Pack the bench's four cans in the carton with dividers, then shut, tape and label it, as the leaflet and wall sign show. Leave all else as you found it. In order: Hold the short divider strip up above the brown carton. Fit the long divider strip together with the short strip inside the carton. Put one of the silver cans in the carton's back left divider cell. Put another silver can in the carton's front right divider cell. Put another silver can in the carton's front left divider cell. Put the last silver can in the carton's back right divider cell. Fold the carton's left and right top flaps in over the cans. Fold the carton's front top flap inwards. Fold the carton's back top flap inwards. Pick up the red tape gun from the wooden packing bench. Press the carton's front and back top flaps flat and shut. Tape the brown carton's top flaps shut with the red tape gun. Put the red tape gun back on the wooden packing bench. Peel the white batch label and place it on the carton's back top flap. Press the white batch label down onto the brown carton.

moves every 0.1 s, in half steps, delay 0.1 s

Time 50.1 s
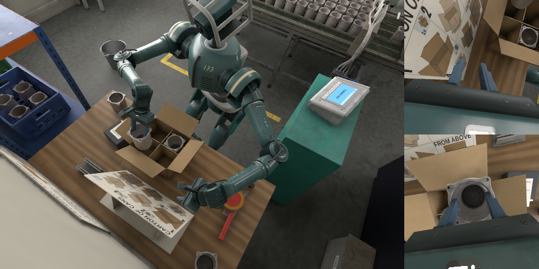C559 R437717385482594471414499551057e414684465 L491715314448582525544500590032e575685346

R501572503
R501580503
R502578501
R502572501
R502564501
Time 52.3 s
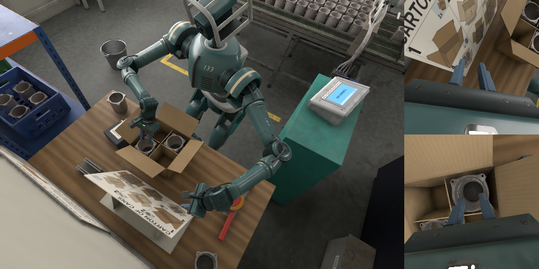C559 R438738390482593470414500552032e412696471 L495719306445583514523499597028e579685348

R468408567 L531530434501448496500
R459424583497498501500 L533530435501448498500
R450448597497498501500 L534530433499450497500
R444470608497498501500 L533530435499450496500
R444486610497498501500 L535530438501450496500
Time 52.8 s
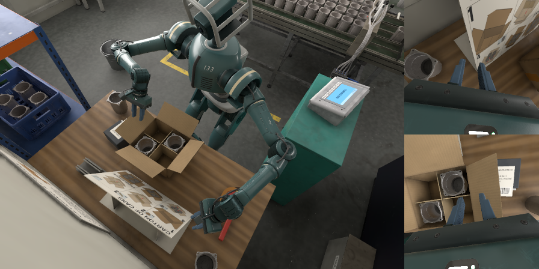C559 R429716410481592467413500550032e404687491 L504727288447584488475498597028e584686349

R445498613497498501500 L535530436501450496500
R446502609497498501500 L536530434501450496500
R457500589497500501500 L535532436501450498500
R469500566499500502500 L537532438499450497500
R483502534 L534528446499456496500
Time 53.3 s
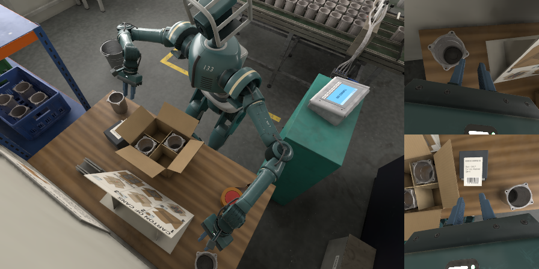C559 R414714441480591463413500549032e405686531 L516737269463586465429499571028e580688348

L527522456501464496500
L514512475501480498500
L505502491498492499500
hold
L500500500
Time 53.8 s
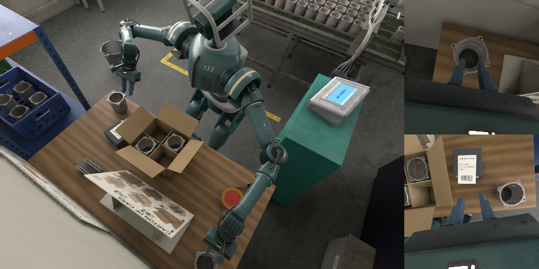C559 R412715443480591463413500549032e406686533 L521740261473587458416500554028e576689347

L499504497
L494518492
L490530484
L488540479
L486542479500502500500
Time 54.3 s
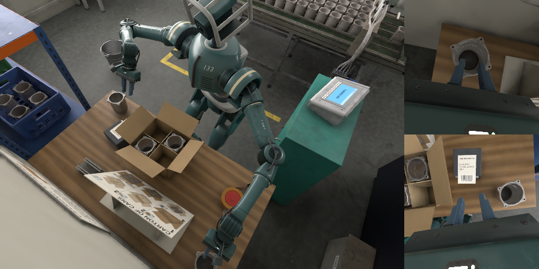C559 R412715443480591464413500549032e406686533 L520744259473587457416500553028e573690346

L487538481
L490530484500500500539
L495518490
L497506495
L499502497
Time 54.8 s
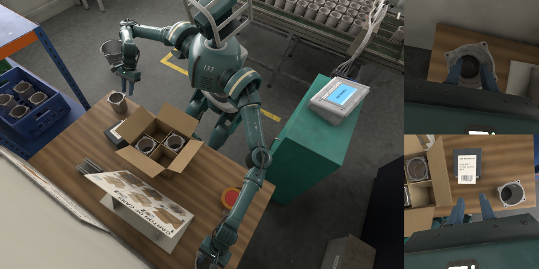C559 R412715443480591464413500549032e406686533 L517753255473587458416500554042e563695345

hold
R500500500
hold
hold
L500472500
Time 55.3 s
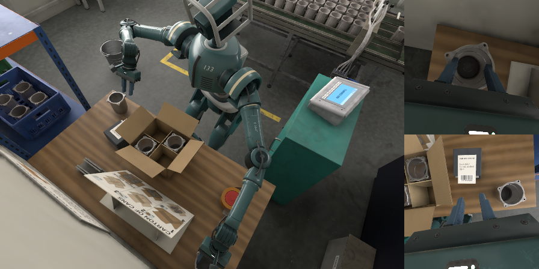C559 R413715443480591464413500549032e406686533 L517753254473586458416501554056e562695345

L499438504
L493410517500502500500
L487402534500506500500
L481394546500508500500
L475390557497508501500
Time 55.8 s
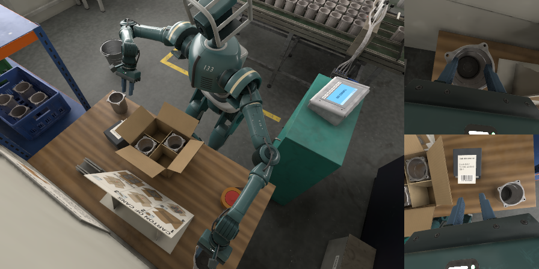C559 R412715443480591464413500549032e406686533 L515734259472587459417500556056e569688345

L472388562497508501500
L471388564500510500500
L470392566500510500500
L469398572500510500500
L462414586500512500500
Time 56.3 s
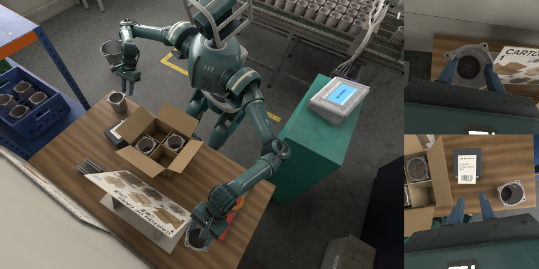C559 R412715443480591464413500549032e406686533 L507705277469587461422501563056e576680346

L456432599499512502500
L451458608499512502500e502488501
L448476616500512500500e498490499
L447490620500512500500e492490499
Re499498502 L445498619500514500500e487496496
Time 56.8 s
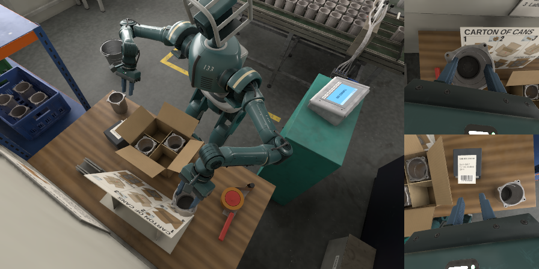C559 R412715443480591464413500549032e406686533 L493692305465587464430501571057e576676346

L446502617500514500500
L448506618502512501500
L448518618502512501500
L449528614500514500500
L450544610500516500500
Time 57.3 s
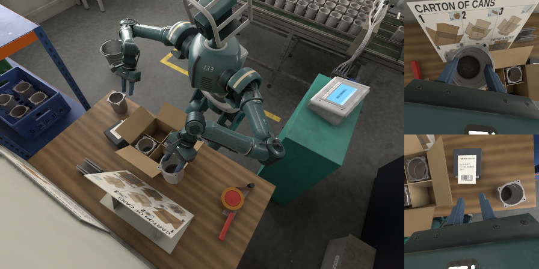C559 R412715443480591464413500549032e406685533 L476696339461587469440501580057e566676344

L454558605502514501500
L456568597502514501500e451518497
L459570590500514500500e448522498
L468558574500512500500e451520501
L477540553502508501500
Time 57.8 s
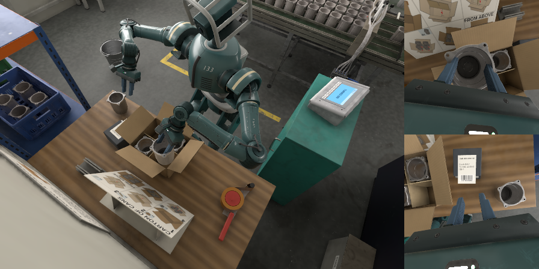C559 R412715443480591464413500549032e406686533 L465712363457587474450501586057e554681343

L489520528
L498506508500502500500
hold
L502498501
hold
hold
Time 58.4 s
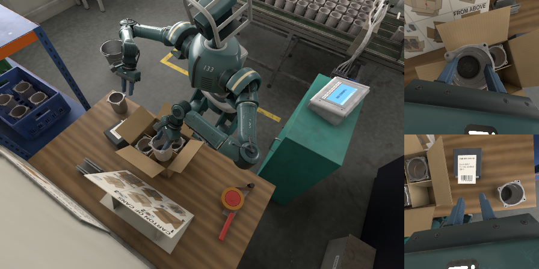C559 R412715443480591464413500549032e406686533 L463716368457587476452501588057e549683343

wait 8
L496518501499498502500
L493542502499496502500
L495560503
L499572502
L500578500501500503500
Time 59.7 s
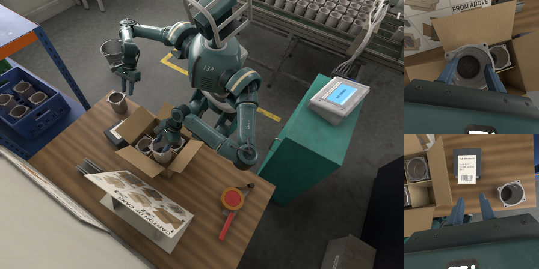C559 R412715443480591464413500549032e406686533 L462725368456586474451501587057e549687344

L500580500
L500574500
L499564502e503524505
L501552503e501516504
L501536503
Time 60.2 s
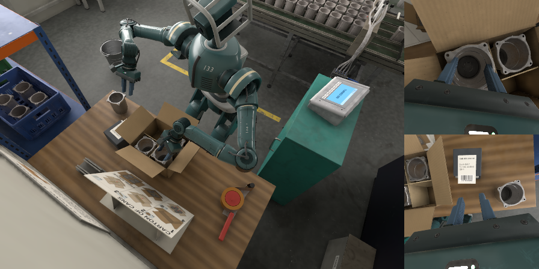C559 R412715443480591464413500549032e406686533 L462746368456586475451500587057e551697345

L502518501
L500504500500500500490
L500496500500500500490
L500494500500500500490
hold
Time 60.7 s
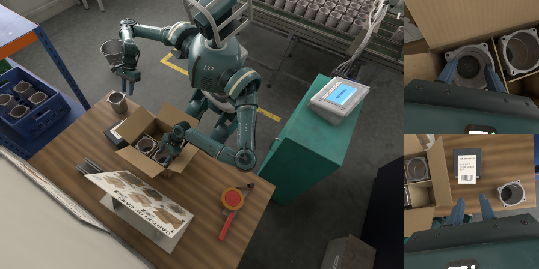C559 R412715443480591464413500549032e406685533 L462751368456586475451500587057e551699346

hold
L500498500500500500490
L502500501501500498485
hold
hold
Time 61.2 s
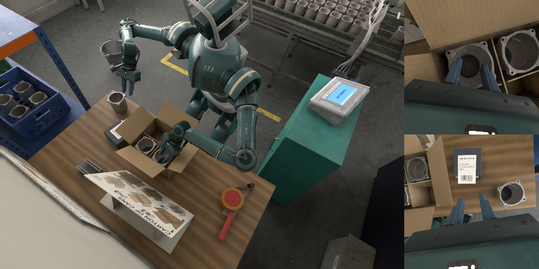C559 R412715443480591464413500549032e406685533 L462750368456586475451500587035e551699346

hold
R483516513501516498496 L513474506
R464532526501534496500 L527448507
R455542536503544497500 L531436481499506502500
R452546539503546497500 L530436447499510502500
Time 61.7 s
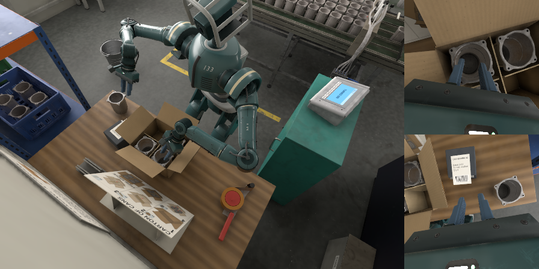C559 R409718446476591467420501559028e407686535 L465745369456586475451500587032e553696345

R451548541503548497500 L526440418499514502500
R451548541503550497500 L523442402499518504500
R451548541504550495500 L521444395499518504500
R453548542504548495500 L521444393499518504500
R457542537503542497500 L521444395497518503500
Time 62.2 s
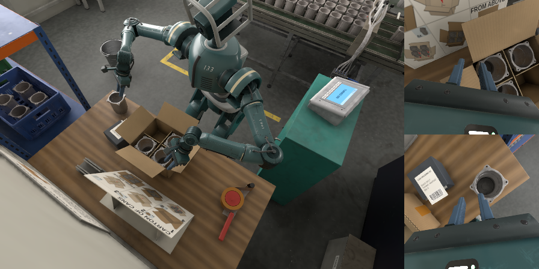C559 R395731457468593483455501589028e410689541 L472728347450585481463499593032e573686346

R466532529503534499500 L521442395497518503500
R482518515503520499500 L521442395499518502500
L520446399499518504500
L515456419497514503500e493486496
Re499496502 L511468440497510501500
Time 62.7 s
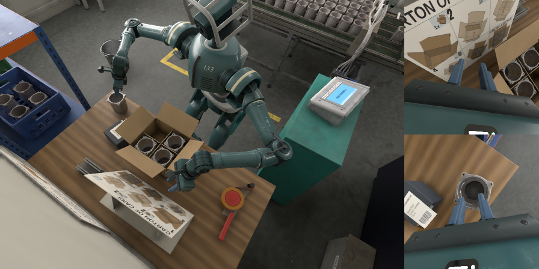C559 R388738464467594493479500598028e410691542 L479711316444582490480499598032e578681347

L506482468
hold
hold
hold
R497516503
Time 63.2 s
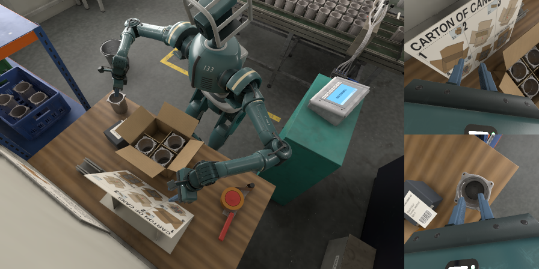C559 R388738463467594493479500598028e410690542 L480707310444582491484500599032e577680347

R496534507
R490544505
R485544500
R487538496
R490530497500500500539
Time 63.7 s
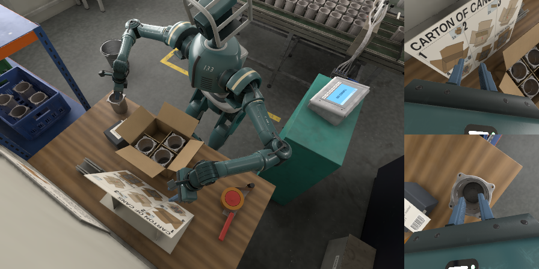C559 R385748464467594493479500598028e411693542 L480708310444582491483500599032e577680347

R494520500
R498510499
hold
hold
hold
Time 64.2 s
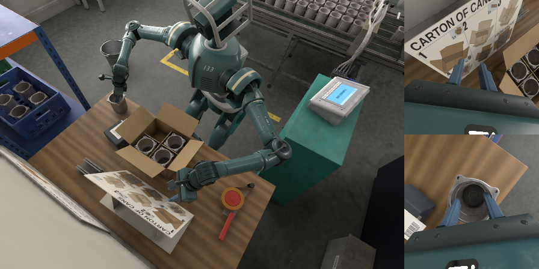C559 R384752464467594493479500598053e411694541 L480708310444582491483500599032e577680347

hold
hold
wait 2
R500468500
R500434500
R498408499499498502500
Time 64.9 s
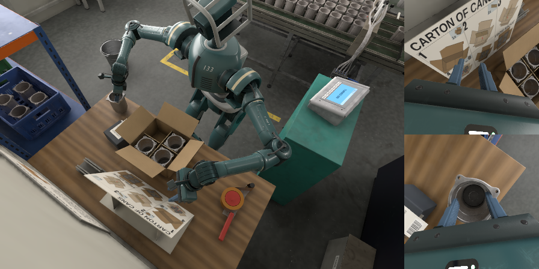C559 R384747464467594493479500598056e411693541 L480708310444582491483500599032e577680347

R498396499499496502500
R496382499500496500500
R501376496500494500500e488464484
R514376483499486502500
R531384470499478502500
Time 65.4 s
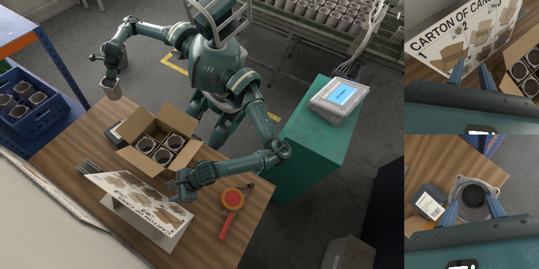C559 R385717463467594492474500597057e409685540 L480708310444582491483500599032e577681347

R557410447500466500500
R580442427500454500500
R593472414498448499500e481474435 Le500502500
R597490413498448499500e485474430
R601498415500448500500e486486420
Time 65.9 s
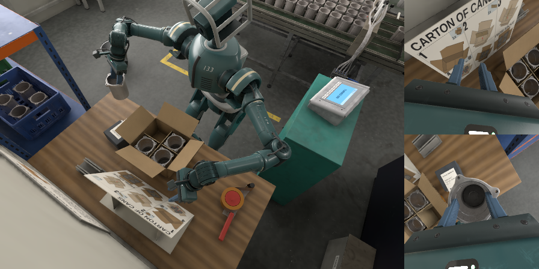C559 R404700446473594479439500579057e403679525 L480708310444582491483500599032e577681347

R601500413500448500500
R599498412498448499500
R601498415498448499500
R603502415498448499500
R600508417498448499500
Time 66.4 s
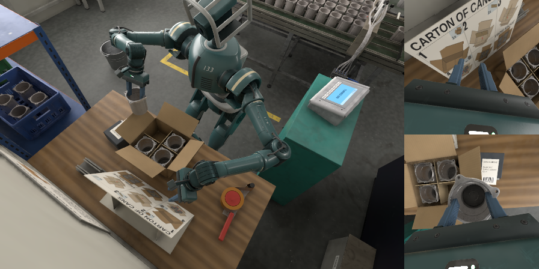C559 R432700422486594469408500540057e402677500 L480707310444582491483500599032e577681347

R590528424500450500500
R575552438500456500500
R544564466498470499500
R514562490498484499500
R500538500
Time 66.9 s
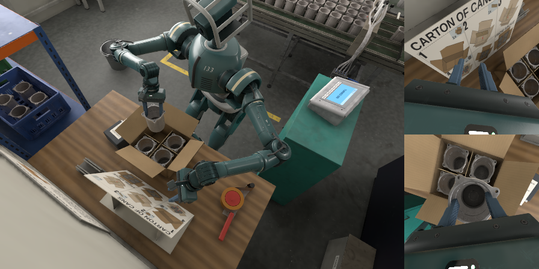C559 R451713406499594466400500502057e406684480 L480708310444582491483500599032e577681347

hold
hold
hold
hold
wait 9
R501518503
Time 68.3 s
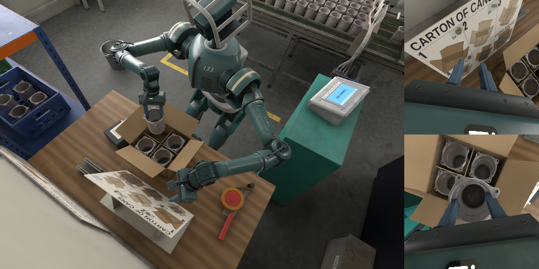C559 R451715406499594466400500502057e406685480 L480708310444582491483500599032e577681347

R503542505499500502500
R503562505
R501572503
R500578500
R500580500
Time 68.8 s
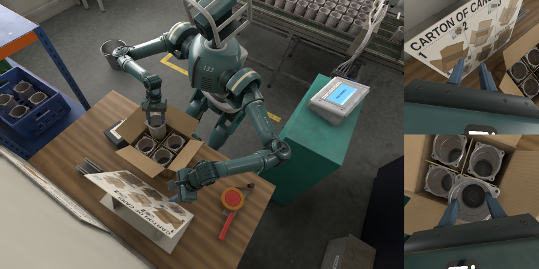C559 R451730407498594466400499502057e406692483 L480708310444582491483500599032e577681347

R502574501
R502566501
R502552501
R499538502
R499518502
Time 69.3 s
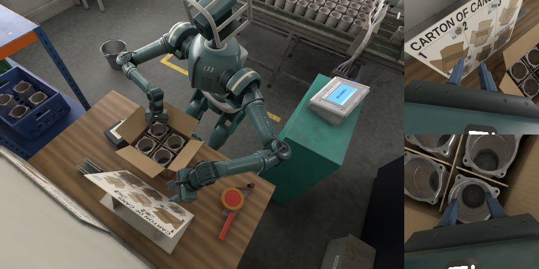C559 R451749407498594466400499502057e408702485 L480708310444582491483500599032e577681347

R500504500500500500490
R502496501500500500490
R502494501500500500490
R500496500498500499485
hold
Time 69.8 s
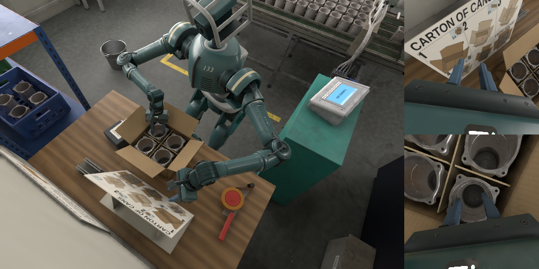C559 R451749407498594466400499502039e408703486 L480708310444582491483500599032e577681347

hold
hold
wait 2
R501478509
R501454517
R499436516
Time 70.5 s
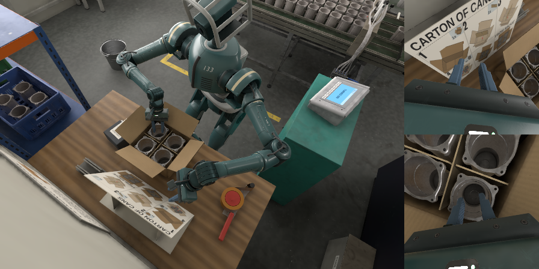C559 R451746408498594465400499502032e408702486 L480708310444582491483500599032e577681347

R500426515502500501500e490454497
R499414508
R499410502
R500426500
R500448500
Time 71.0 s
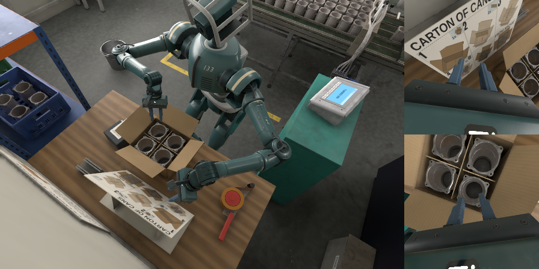C559 R451724411498594465400499502032e405691485 L480708310444582491483500599032e577681347

R500472500
hold
hold
hold
B498498504
B492494515
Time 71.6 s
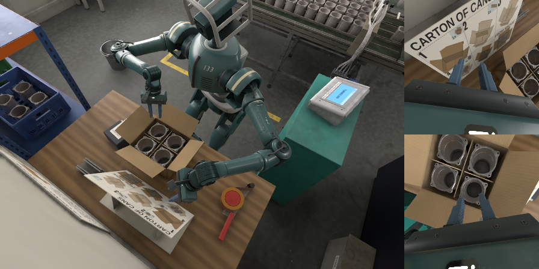C559 R452719411498594466400499502032e405687484 L481708310444582490483500599032e577681347

B484489530
B476483545
B470478557
B466474565
B464473568
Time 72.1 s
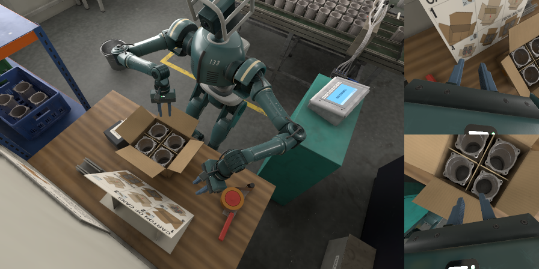C559 R465719414504594466401499486032e407687480 L509708319446582482468500595032e595681366

B464473567
B467475563
B472478555
B478483544
B485489529
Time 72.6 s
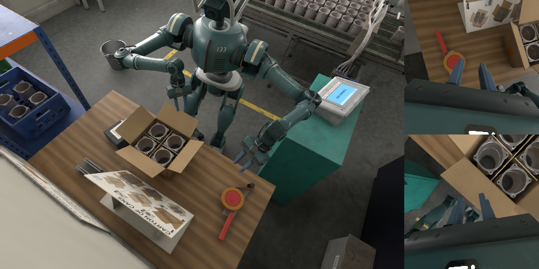C559 R483719424511594468407499463032e412687474 L549707343451582469447500585032e622681410

B493496513
hold
hold
hold
hold
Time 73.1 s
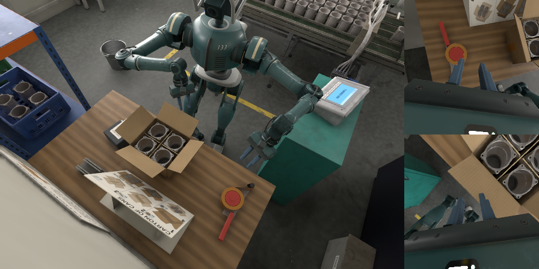C559 R486719425513594468408499460032e413687473 L555708346453582468444500583032e627681420

hold
hold
R473500500494500498468 L479518519497494503518
R442498498489498494500 L458538539494486506500
R413498497482496490500 L441552559491478510500
R397498494478496489500 L432560569488474511500
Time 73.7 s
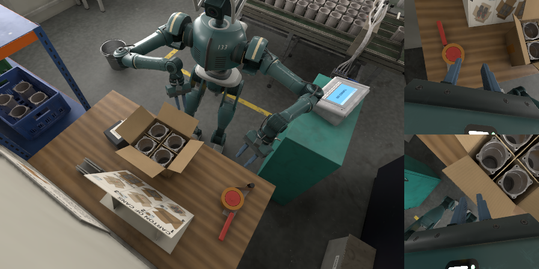C559 R480719425515592464409499459018e408688479 L550712350453580464439501580047e629682421

R388498496478496489500 L426566573488474513500
R388496496478496489500 L426566575489474513500
R388496496478496489500 L426564573489474513500
R388498496478496489500 L430560568489476513500
R388498496478496489500 L442548555492480512500
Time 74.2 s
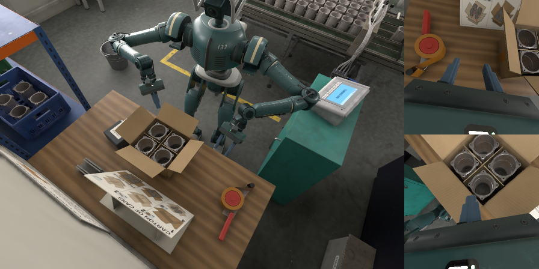C559 R450718424526581447410500456000e395691513 L530730370457570444422502563050e626690420

R386498495476498488500 L460532540493484510500e456538480
R388504496476498488500 L479518520496490505500
R394516498478496491500 L494506506
R417544497482496492500
R444570499485498493500
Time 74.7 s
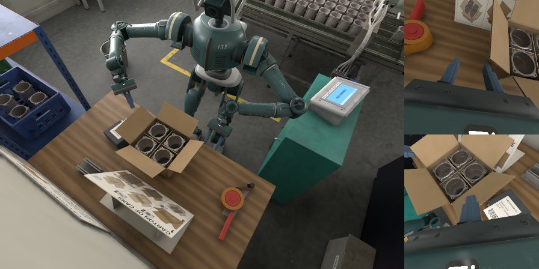C559 R417720423537563432412500452000e395691535 L520738379459564435415500553050e617699415

R471574499490498497500
R491558501496500499500
R502532501498500499500
hold
hold
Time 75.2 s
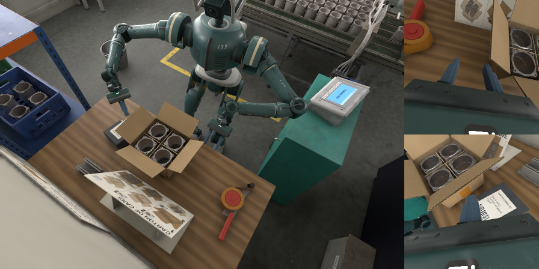C559 R412734422540557428413500451000e395695536 L520738379459564435415500553050e617698415

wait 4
R501500498
hold
hold
hold
R512510483e499504485 L490516480
R524520464 L478526464
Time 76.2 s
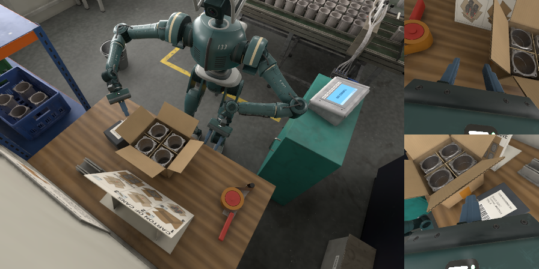C559 R412734422540557429413500451000e395695536 L520738379459564435415500553050e617698415

R529510455502500501500 L471508467503500497500
R532492458504500501500 L465478485506502496500
R536468465507500504500 L458458507508502494500
R541454471510500507500 L452450525511500493500
R548454469510500507500 L445452535513498492500
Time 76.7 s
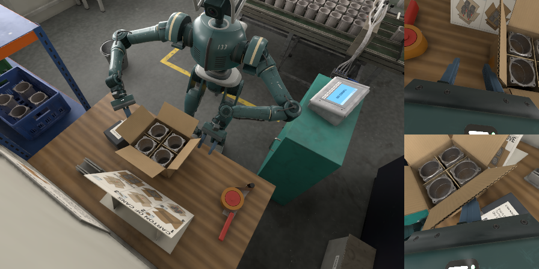C559 R420734412539560430413500451000e395697525 L512736374461568438416500554050e608699410

R555462465513500506500 L441462540514500490500e420478468
R558478462513500506500 L435482544516500488500
R561494461513500506500 L433500544518500489500
R560514463513498506500 L436520543518500489500
R555530465512498508500 L441532540516500490500
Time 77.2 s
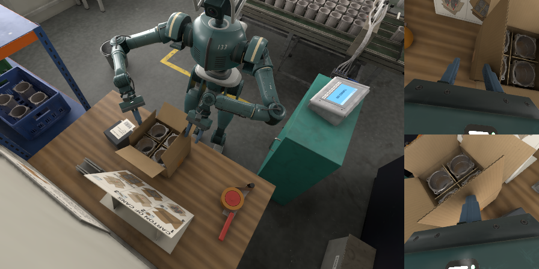C559 R435726402534571438413500451000e397696508 L495729384468580449415500553049e586695402

R541544475512500508500 L446536537515500492500
R525550487513500506500 L449536534513502494500
R509556499513500504500 L447530535510502495500
R496556507513500504500 L441522540510500495500
R491538508 L438518543508500496500
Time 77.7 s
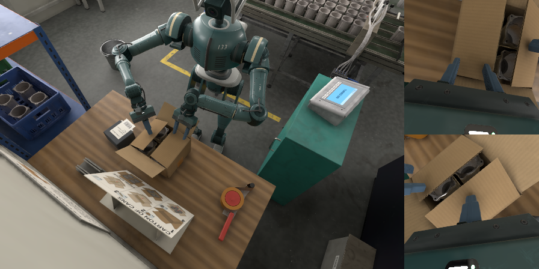C559 R444736396530580447413500451000e401698495 L480737393475588459415501553049e567698403

R492520506 L442518538508500496500
L458524526
L479528514
R494508504 L492520504
hold
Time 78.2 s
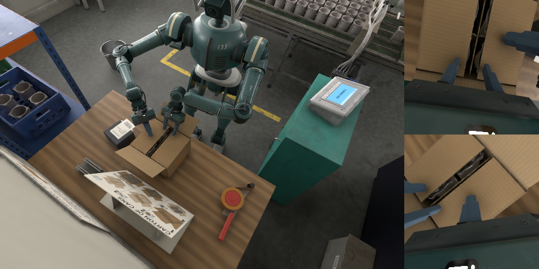C559 R444740397529581449413500451000e402699494 L468743401478591464415501553050e553701406

L500504500
hold
R497498503
R493474510
R483448513498500499500e487472515
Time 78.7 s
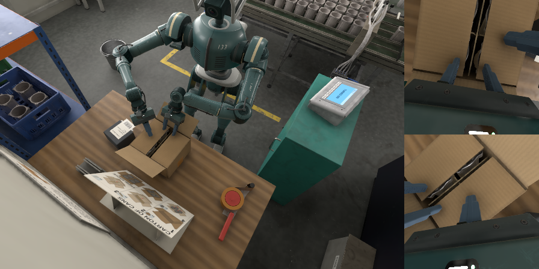C559 R443741397528582450413501451000e402699495 L468743402478590464415500553050e553701406

R457444503489502496500
R428456488480506491500
R402474471473508485500
R385488459466510483500
R380502455462510481500
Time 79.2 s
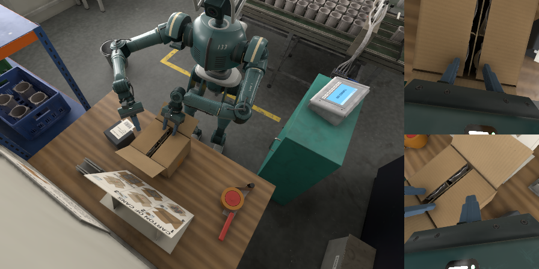C559 R428729396531572438411500454000e398696503 L468743402477590464415500553050e553701406

R391514455464510482500
R440544443473510487500
R493570431483506495500
R525568422
R536550421498502499500
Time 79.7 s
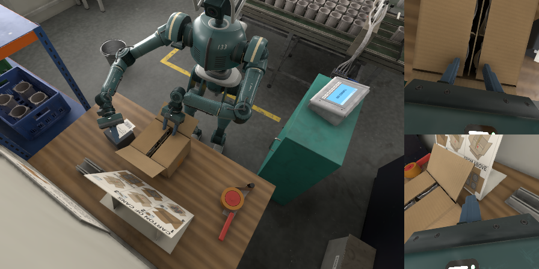C559 R407737381534548419408500461000e404709499 L468743402477590464415500553050e553701406

R535526429
R532504445501500503500
R528468479505500504500
R523440514508500502500
R530430539508500502500
